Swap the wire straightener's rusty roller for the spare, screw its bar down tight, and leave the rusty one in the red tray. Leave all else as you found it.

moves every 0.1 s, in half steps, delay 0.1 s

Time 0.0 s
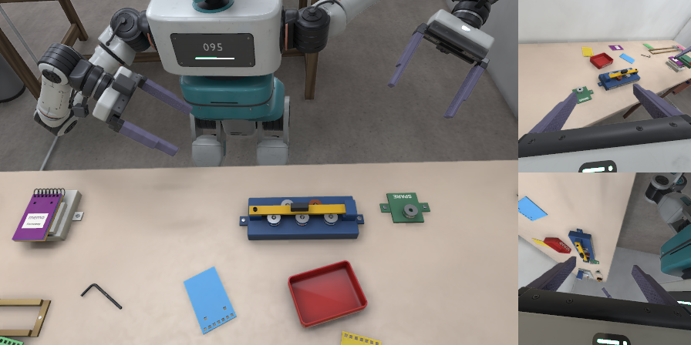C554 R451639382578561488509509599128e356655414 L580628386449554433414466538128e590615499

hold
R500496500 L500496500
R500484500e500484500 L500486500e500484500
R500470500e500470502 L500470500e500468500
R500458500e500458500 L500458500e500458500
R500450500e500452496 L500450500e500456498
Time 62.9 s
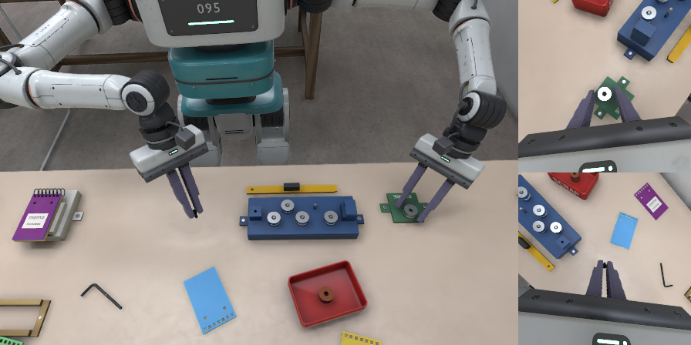C554 R459654337514594469420492440009e377595377 L579678347471591471430500571028e606600439

L500500500500500500472
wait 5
L496490500
L492476499
L484452499
L474432500500502500500
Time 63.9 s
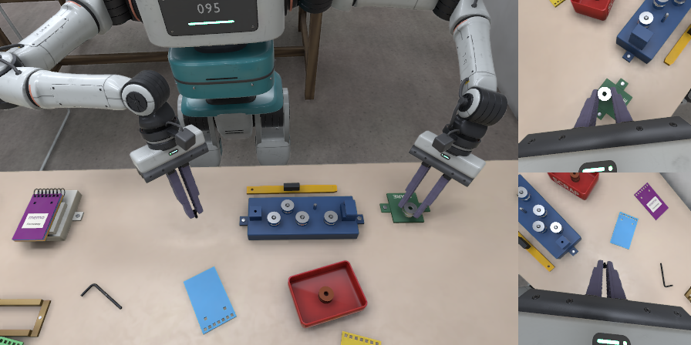C554 R459654337514594469420492440009e377595377 L577672347471591471430500571028e606599440

L456428501502510500500
L438434500500520500500
L426460501500528500500e496500470
L424484503500532502500e492504463
L424498503500534502500e491506459
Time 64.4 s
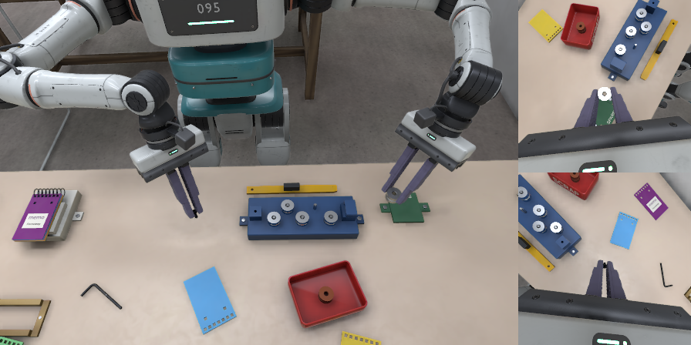C554 R459654337514594469420492440009e377595377 L558659347465591479448500585028e605599434

L426502503500534500500
L426502503500534500500
L425502505500534502500
L425502505500534502500
L427502505500534500500
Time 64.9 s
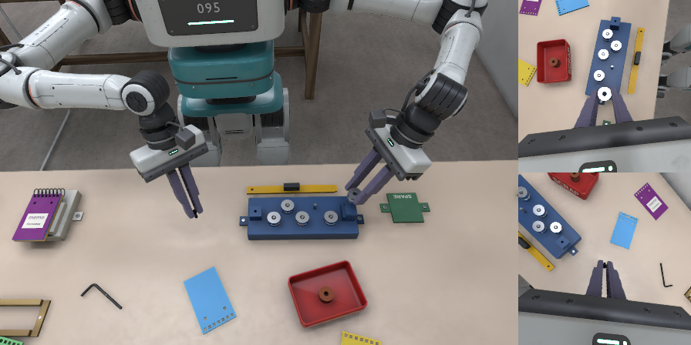C554 R459654337514594469420492440009e377595377 L540659348460591490476500597028e601602421

L428502503500532500500
L432504503500530500500
L450514503500524500500
L468526502500516500500
L484530501500508502500
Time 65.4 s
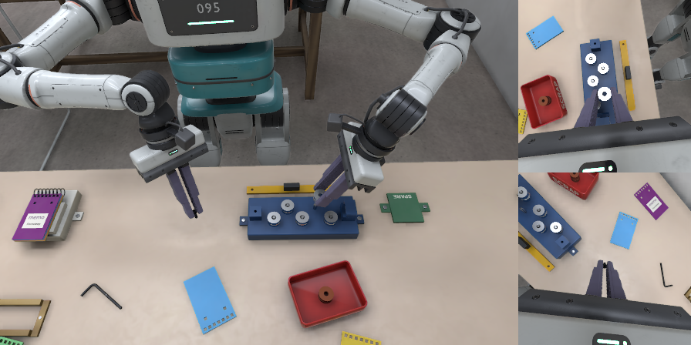C554 R459654337514594469420492440009e377595377 L524663349460591500501500600028e595606410

L496524500
L500512500
hold
L500500500
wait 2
L502504500
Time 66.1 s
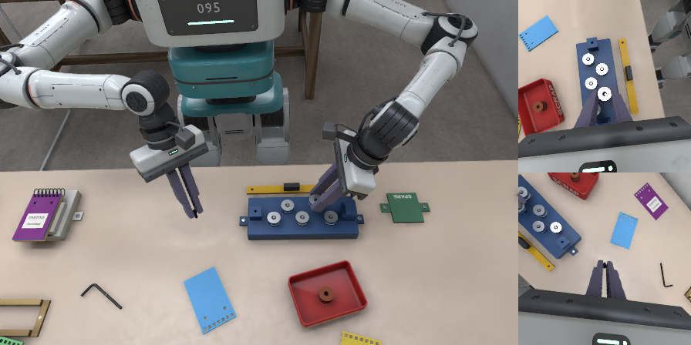C554 R459654337514594469420492440009e377595377 L524666349459591501502500600028e594607410

L502508500
L502510500
L500510500
L500510500
L500512500
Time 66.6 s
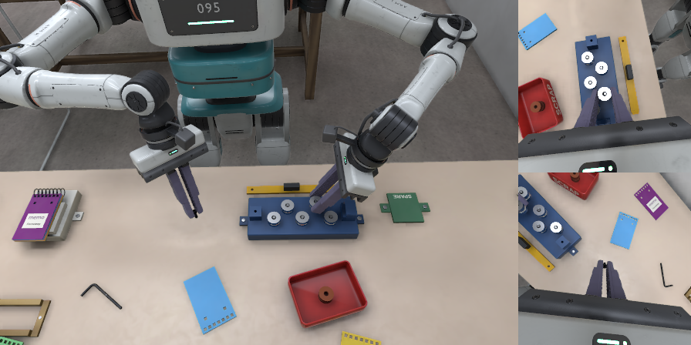C554 R459654337514594469420492440009e377595377 L524669349459591501502500600028e594608410

L500512500
L500510500
L500508500
L500508500500500498512
L500506500
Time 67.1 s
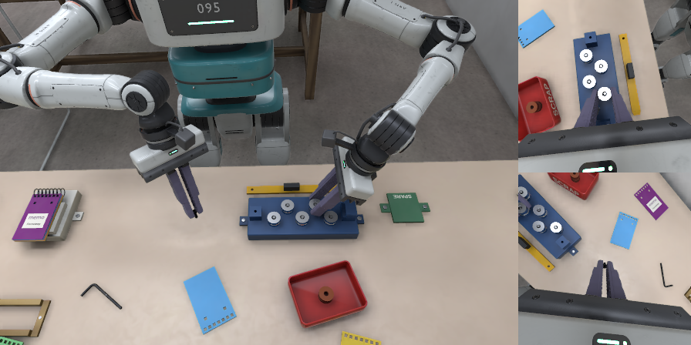C554 R459654337514594469420492440009e377595377 L524672349460591501502500600028e594609410

hold
hold
hold
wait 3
L500488500
L500476502500500500496
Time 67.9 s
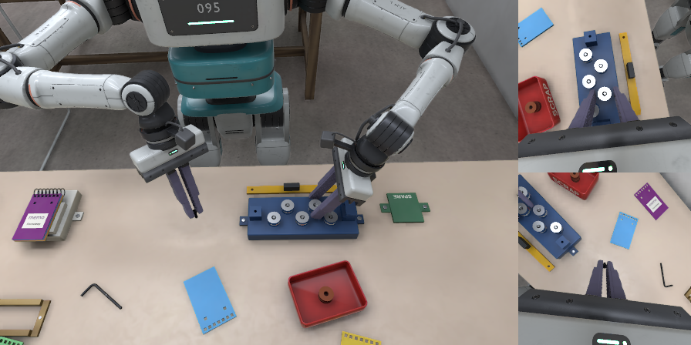C554 R459654337514594469420492440009e377595377 L524671349460591501502500600040e594609410

L493464512
L484460525500500502500
L467476548e511488515
L453496567e513492519
L453514569502500502500e509502517
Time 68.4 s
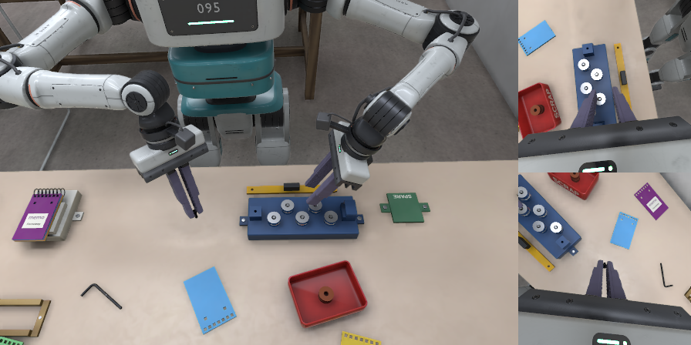C554 R459654337514594469420492440009e377595377 L518664357459591500501500600036e596606413

L460526557e509506515
L476528532
L491526513
L498516504
hold
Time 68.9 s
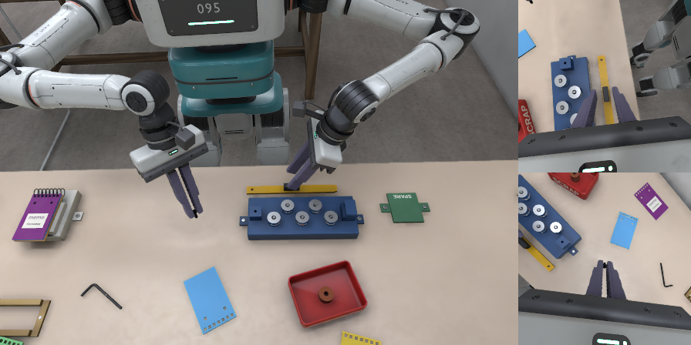C554 R459654337514594469420492440009e377595377 L511670367458591501501500600036e597608415

hold
L502508500
L502518500
L500524500
L500526500
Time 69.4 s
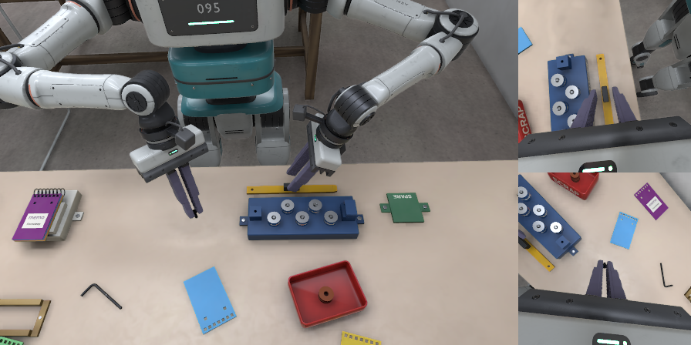C554 R459654337514594469420492440009e377595377 L511674367458591501501499600036e597609415

L500524500
L500518500
L500510498
hold
L500500500
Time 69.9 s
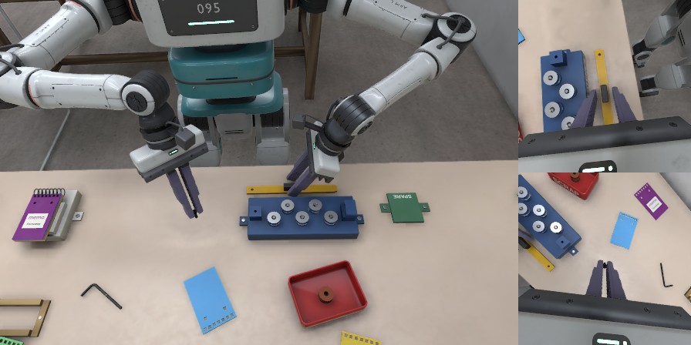C554 R459654337514594469420492440009e377595377 L511678367458591501501500600036e597610415

L500500500500500502464
L500500500
hold
hold
hold
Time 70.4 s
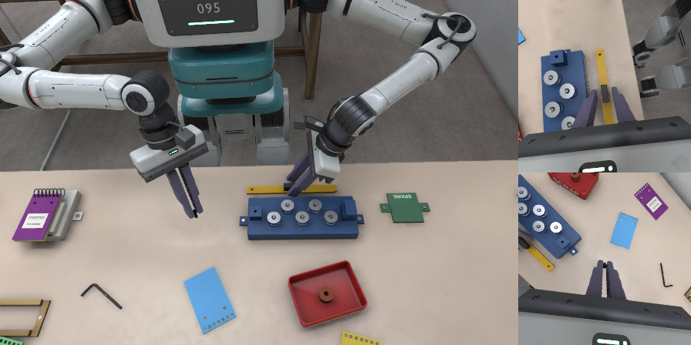C554 R459654337514594469420492440009e377595377 L511678367457590501501500600013e597610415

hold
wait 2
L500488500
L500474500
L500450500
L500432496
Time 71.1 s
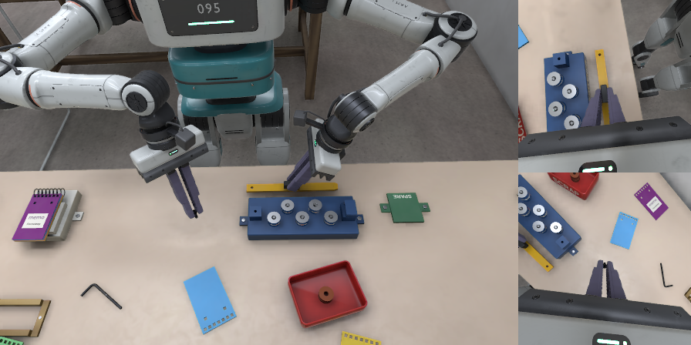C554 R459654337514594469420492440009e377595377 L511672367457591501501500600013e597609415

L496432474
L491448449500500500500
L489472425
L490490415
L493502427
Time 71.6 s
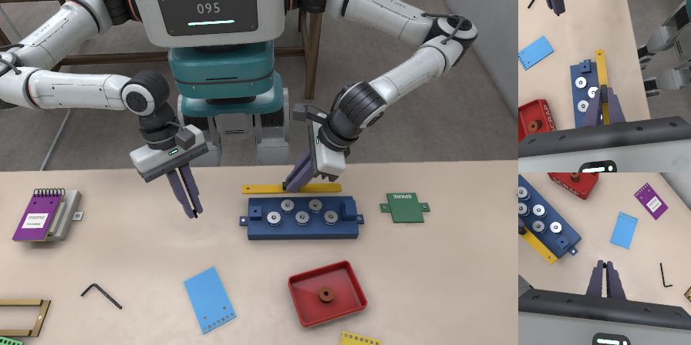C554 R459654337514594469420492440009e377595377 L510661352458591502502499600013e591607404

L495510450
L500514474
L503516492
L504512500
hold
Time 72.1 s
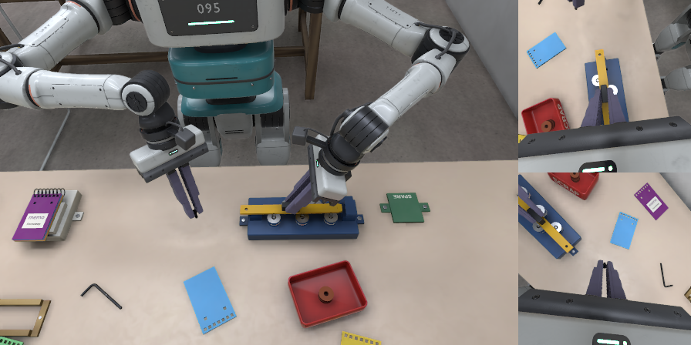C554 R459654337514594469420492440009e377595377 L510665345458591501501500600013e588609401

hold
L500498500
hold
L502502500
L504504500
L506506500
L506504500
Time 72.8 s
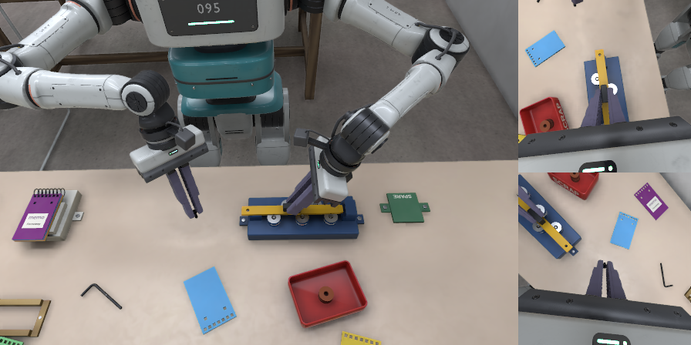C554 R459654337514594469420492440009e377595377 L510665345457590501501500600013e588609401

L508502501
L510502501
L512502501
L512502501
L512500499
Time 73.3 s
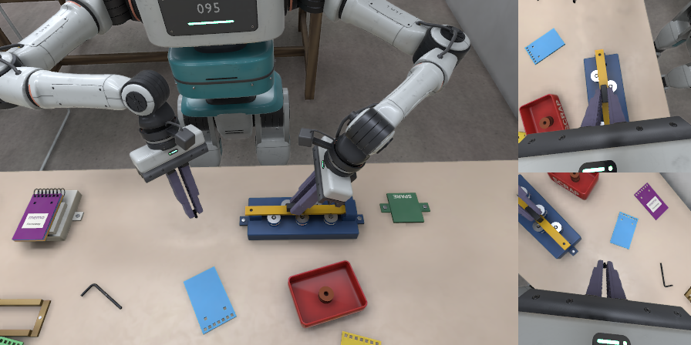C554 R459654337514594469420492440009e377595377 L513665345458591501501500600013e589609402

L512500499
L508500501
hold
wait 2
L498502500500500500521
hold
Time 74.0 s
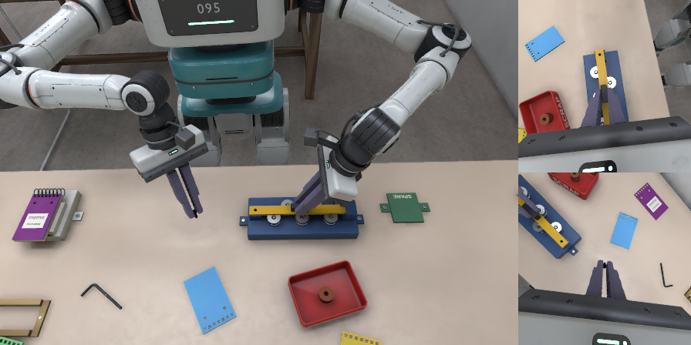C554 R459654337514594469420492440009e377595377 L514665345458591501501500600013e590609403

hold
hold
hold
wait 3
L502494500
L502482500
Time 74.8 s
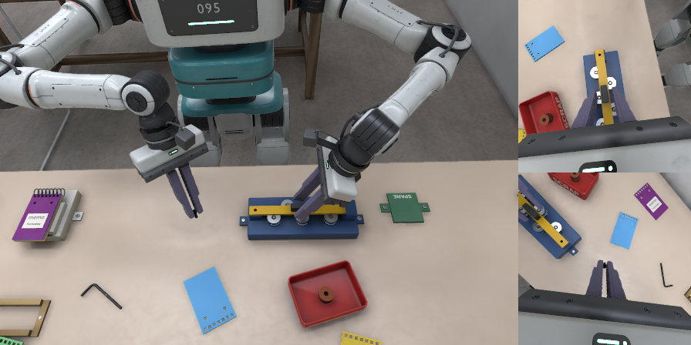C554 R459654337514594469420492440009e377595377 L514665345458591501501500600034e590609403

R506500502502498500500 L502466500e502480498
R516502505504496502500 L504452500
R536506508510492507500 L522452502
R557508514515486509500 L550466503500500502500
R573508519519482511500 L578480503500500504500
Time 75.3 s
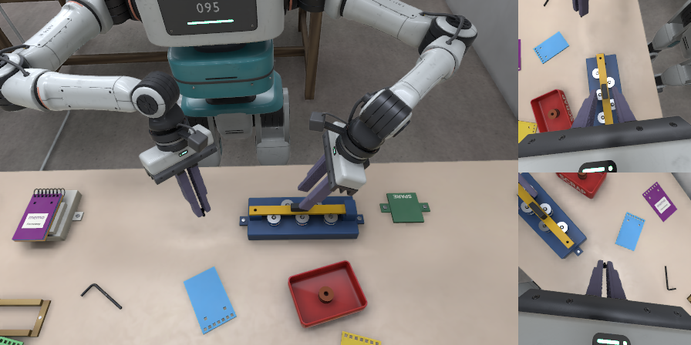C554 R468655339511597479426494433009e386595373 L522654345457590500501500600034e592604406

R581510522521480513500 L594490504502500506500
R581510522521480513500 L594494504
R577510519519480513500 L586498504500500504500
R563514516515480511500 L566498505
R541520513510482507500 L544498503500500502500
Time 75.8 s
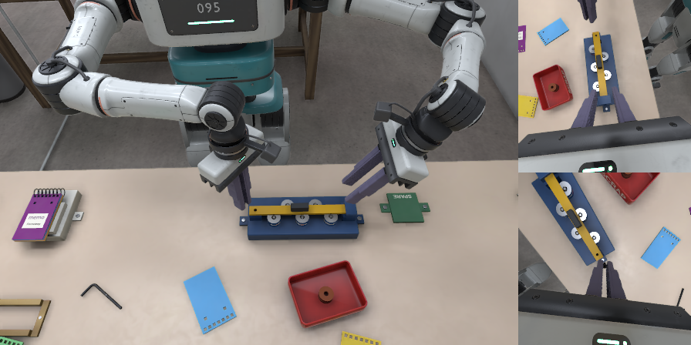C554 R487658344501600497440498420009e415594370 L543653347453588500501500600034e599602417

R520524505506484502500 L522498502
R506524500502484500500
R502516500500488500500 L500500500
R500508500
hold
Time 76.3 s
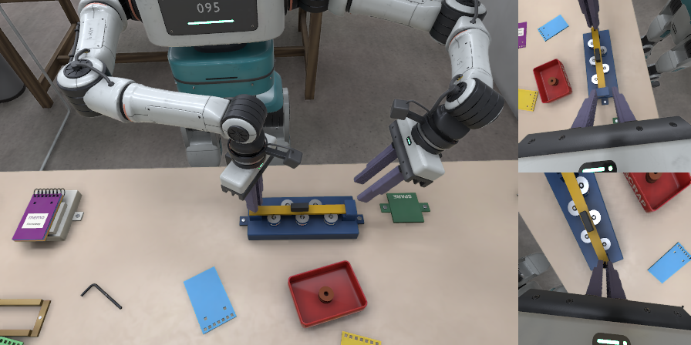C554 R490663345500600500449500414009e419597371 L546652347453588500501500600034e599602418

hold
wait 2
R500502500
R500506500
R500508500
R500508500
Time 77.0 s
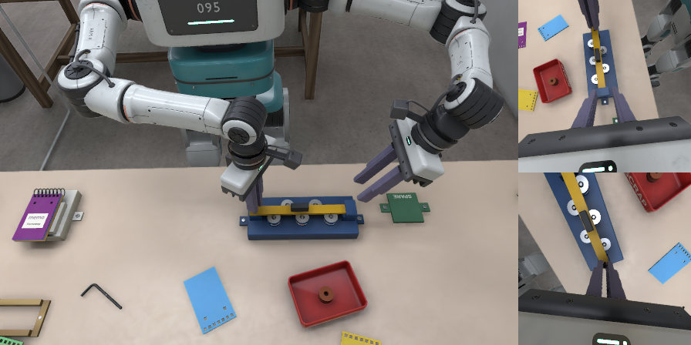C554 R490664345500600500449500414009e419597371 L546652347453588500501500600034e599602418

R500508500
R500510500
R500510500
R500506500
R500504500
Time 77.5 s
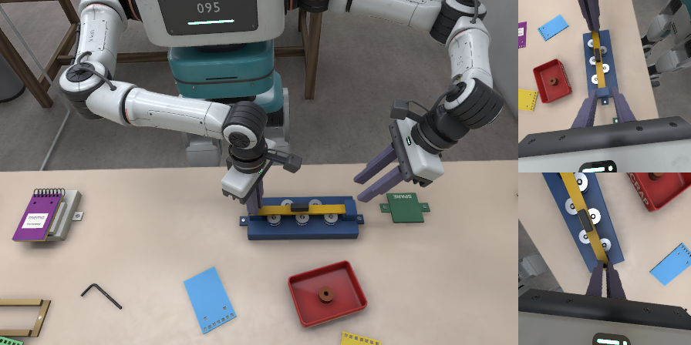C554 R490666345500600500449500414009e419598371 L546652347453588500501500600034e599602418

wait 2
R500504500500546500500
R500504500500592500500
R500504500500606500500
R500504500500608500500
R500504500500610498500
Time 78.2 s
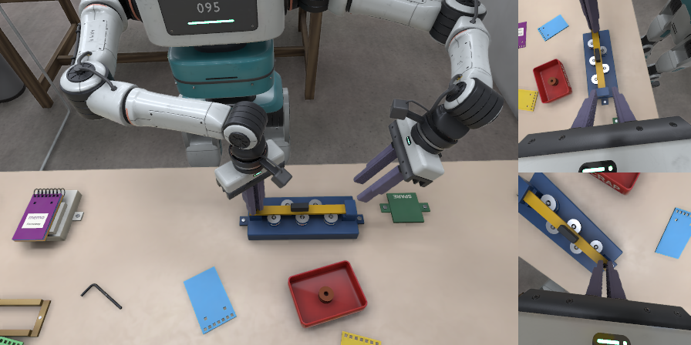C554 R490666345500600500408500461009e419599371 L546652347453588500501500600034e599602418

R500504500500610500500
R500504500500608500500
R500504500500608500500
R500504500500610500500
R500504500500610500500
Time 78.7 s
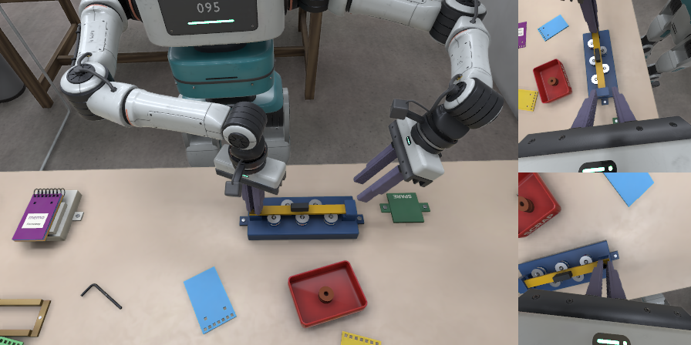C554 R490666345500600500426500567009e419599371 L546652347453588500501500600034e599602418

R502504500500608500500
R502504500498608500500
R502504500500608500500e498514502
R502504500500610500500
R502504500498610500500
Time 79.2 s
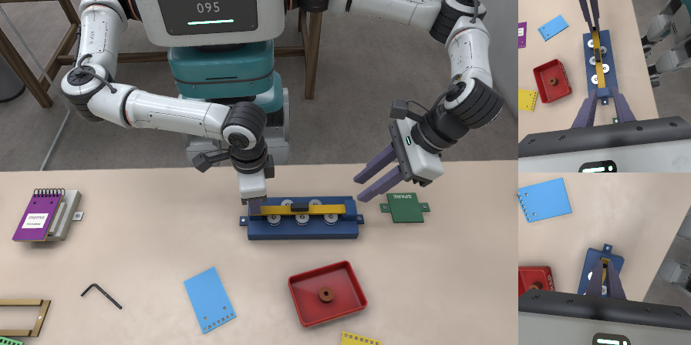C554 R490666345500600500509500600009e419601371 L546652347453588500501500600034e599602418

R502504500500608500500
R502504500500608500500
R502504500498610500500
R500504498500610500500
R500504498500608500500
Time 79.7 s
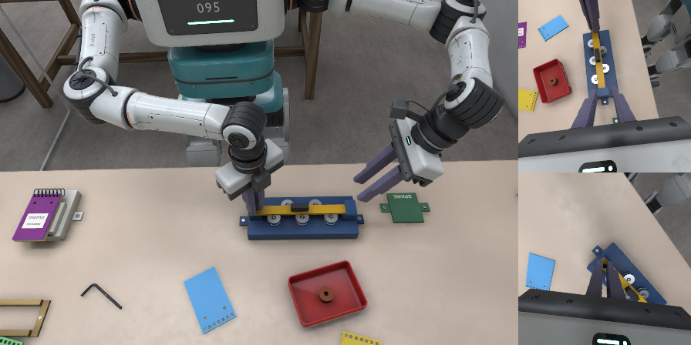C554 R490666345500600500590500544009e419602371 L546652347453588500501500600034e599602418

R500504498500608500500
R500504498500610500500
R500504498500610500500
R500504498500608500500
R500504498500608500500
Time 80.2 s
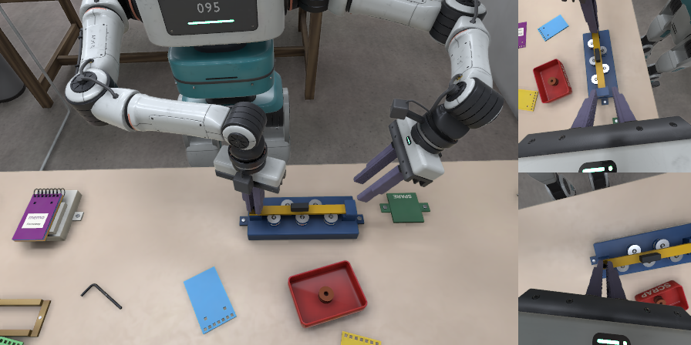C554 R490666345500600500584500446009e419604371 L546652347453588500501500600034e599602418

R500504498500610500500
R500504498500610500500
R500504500500602500510
R500504500500568500508
R500504500500530500500
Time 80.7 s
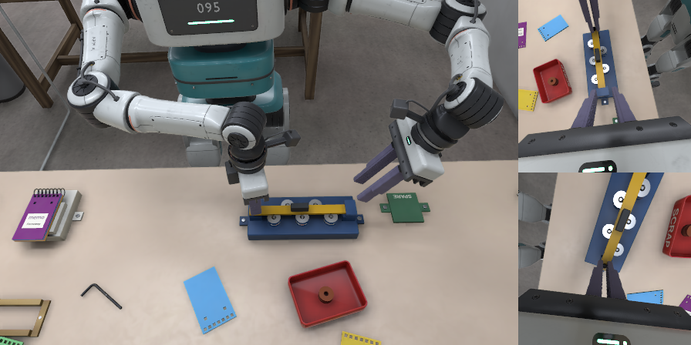C554 R490666345500600500500500400009e419605371 L546652347453588500501500600034e599602418

hold
hold
hold
R500498500
hold
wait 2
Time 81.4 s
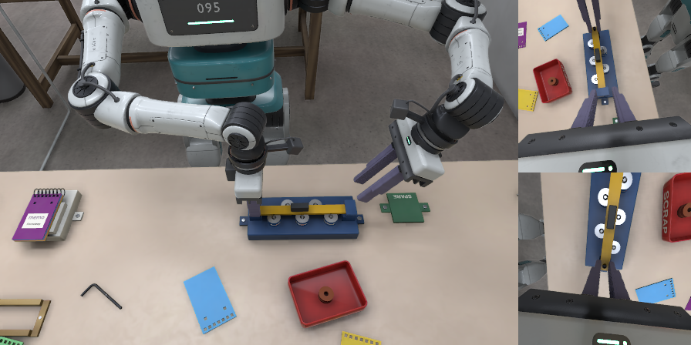C554 R490667345500600500496500400017e419605371 L546652347453588500501500600034e599602418

R500500500500456500500
R500500500500410500500
R500500500500394500500
R500500498500392500500
R500500498500392500500e500498500
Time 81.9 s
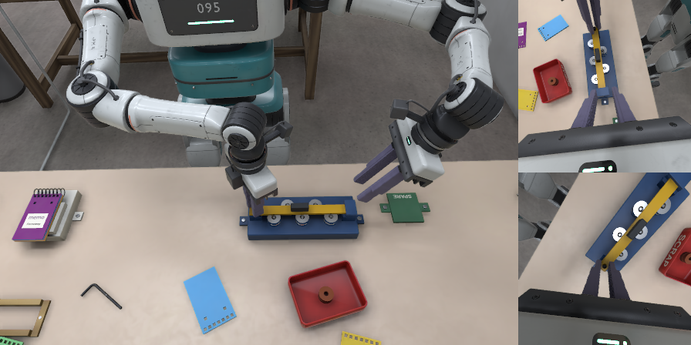C554 R490667345500600500565500424017e419604371 L546652347453588500501500600034e599602418

R500500500500392500500
R500500502500392500500
R500500500498392500500
R500500500498392500500
R500500500500394500500
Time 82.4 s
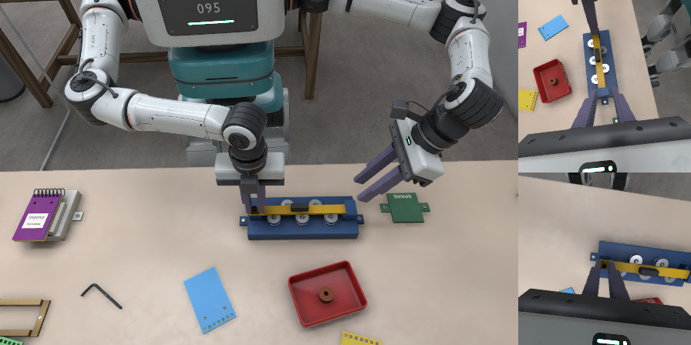C554 R490667345500600499599500517017e419602371 L546652347453588500501500600034e599602418

R500500500500394500500
R500500500500392500500
R500500500500392500500
R500500500500392500500
R500498500500392500500
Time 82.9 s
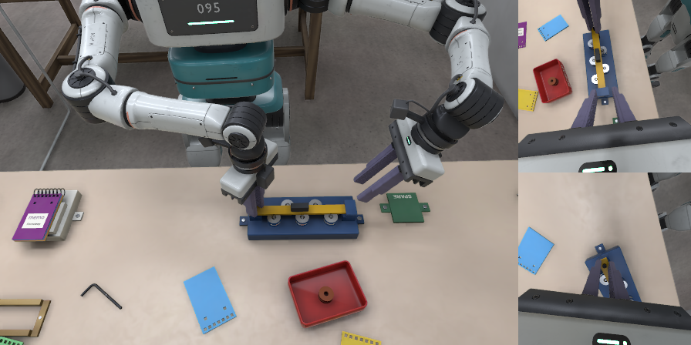C554 R490667345500600500527500596017e419601371 L546652347453588500501500600034e599602418

R500498500500392500500
R500500500500394500500
R500500500500394500500
R500500500500392500500
R500500500500392502500
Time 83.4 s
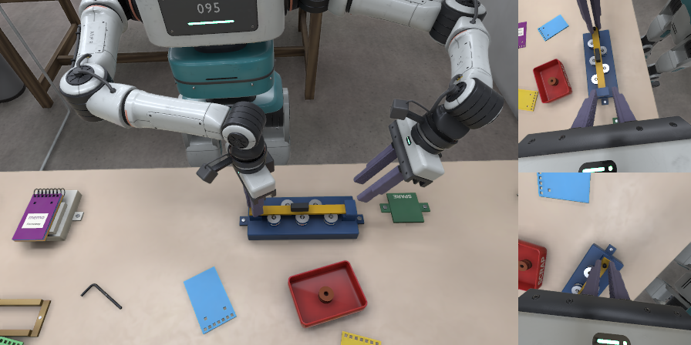C554 R490666345500600500431500573017e419599371 L546652347453588500501500600034e599602418

R500500500500392502500
R500500500500392500500
R500500500500394500500
R500500500500394500500
R500500500500392500500
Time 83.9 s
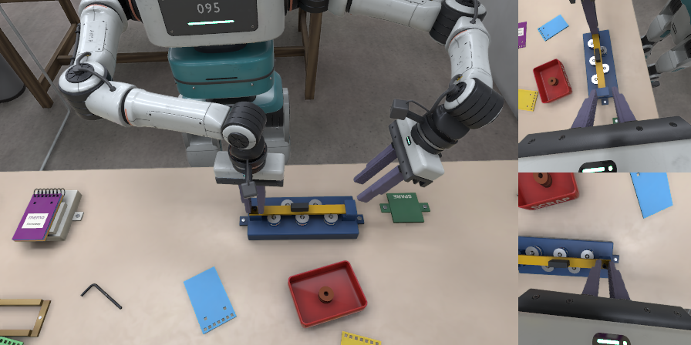C554 R490666345500600500402500479017e419599371 L546652347453588500501500600034e599602418

R498500498500392500500
R500500500500392502500
R500498500500400502483
R500498500500434500500
R500500500500472500500
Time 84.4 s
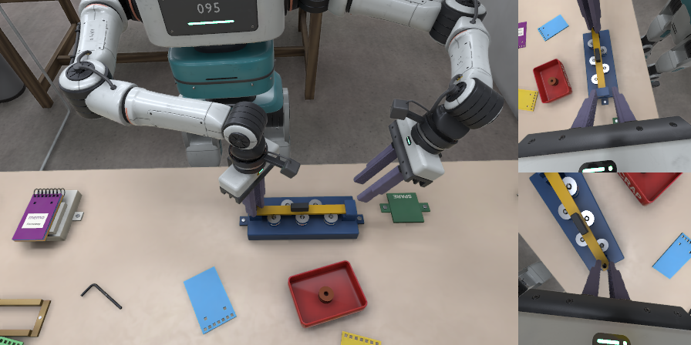C554 R490666345500600500448500415017e419598371 L546652347453588500501500600034e599602418

R500502500500492500500
hold
hold
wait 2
R500502500500546500500
R500502500500592500500
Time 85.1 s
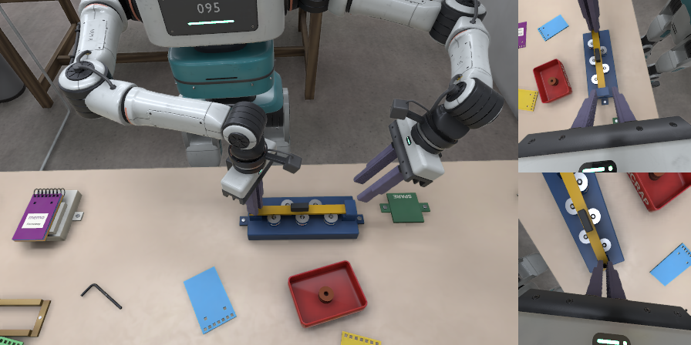C554 R490666345500600500445500416009e419598371 L546652347453588500501500600034e599602418

R500502500500606500500e502512500
R500502500500606500500
R500502500500608500500
R500502500500608500500
R500502500500608500500
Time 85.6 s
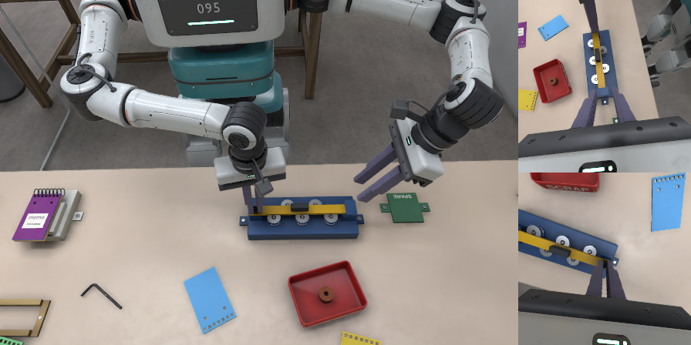C554 R490666345500600500400500502009e419599371 L546652347453588500501500600034e599602418

R500502500500608500500
R500502500500606500500
R500502500500606500500
R500502500500608500500
R500502500500608500500
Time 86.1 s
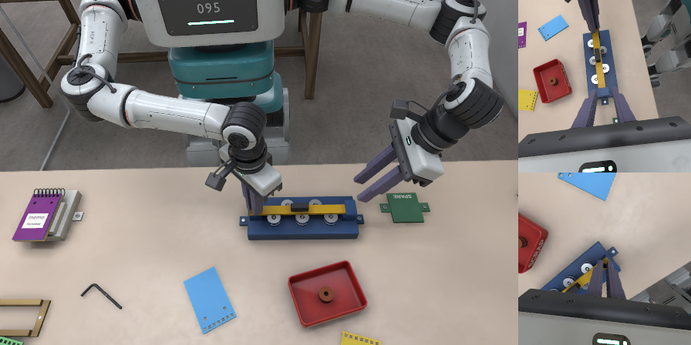C554 R490666345500600500450500587009e419600371 L546652347453588500501500600034e599602418

R502502500500608500500
R502502500500608500500
R502502500500608500500
R500502500500606500500
R500502500500606500500
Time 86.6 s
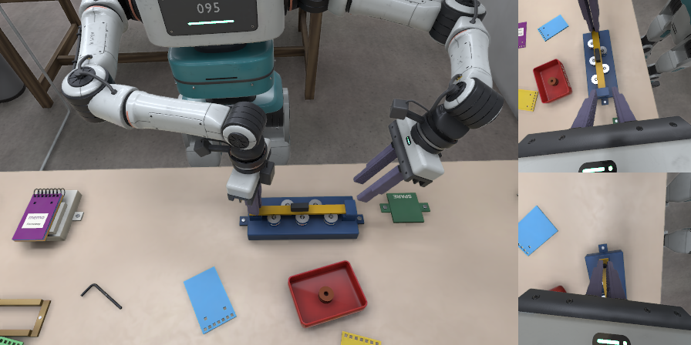C554 R490666345500600500557500582009e419601371 L546652347453588500501500600034e599602418

R500502498500608500500
R500502498500608500500
R500502498500608500500e500514502
R500502498500608500500
R500502498500608500500
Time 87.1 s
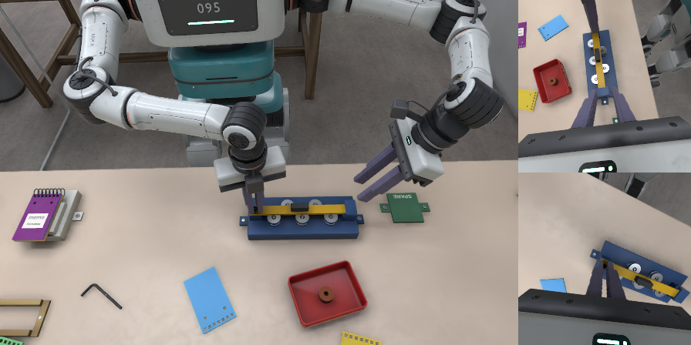C554 R490666345500600500600500504009e419603371 L546652347453588500501500600034e599602418

R500502498500608500500
R500502498500608500500
R500502498500608500500
R500502498500608500500
R500502498500606500500
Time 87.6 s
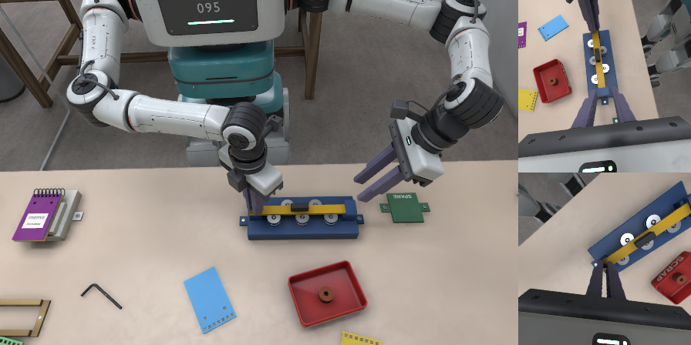C554 R490666345500600500555500416009e419605371 L546652347453588500501500600034e599602418

R500502500500600500510
R500502500500566500508
R500500500500528500500
hold
R500500500
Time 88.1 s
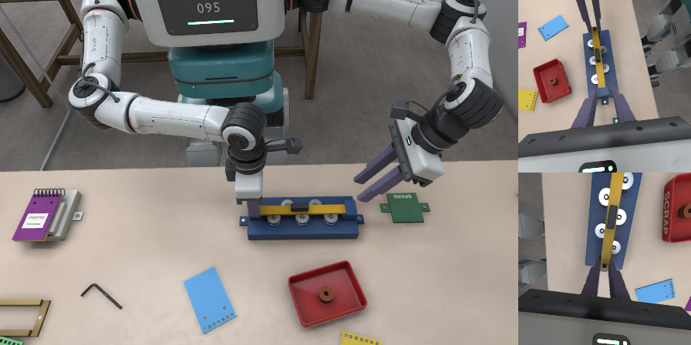C554 R490667345500600500496500400019e419606371 L546653347453588500501500600034e599602418

R500500500500500500500
hold
hold
hold
R500500500500454500500
R500500500500408500500
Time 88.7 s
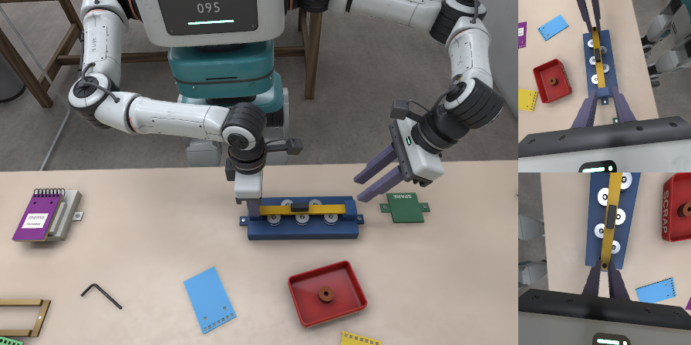C554 R490667345500600500510500400017e419605371 L546652347453588500501500600034e599602418

R500500500500394500500
R500500498500394500500
R500500498498392500500
R500500500500392500500
R500500500500392500500
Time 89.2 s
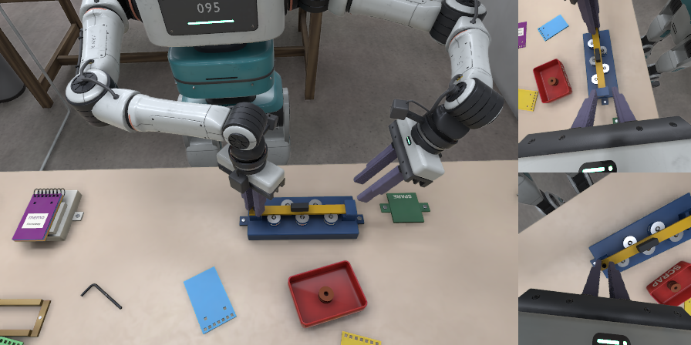C554 R490667345500600500590500457017e419603371 L546652347453588500501500600034e599602418

R500500500500392500500
R500500500500392500500
R500500500500394500500
R500500500500394500500
R500500500500392500500
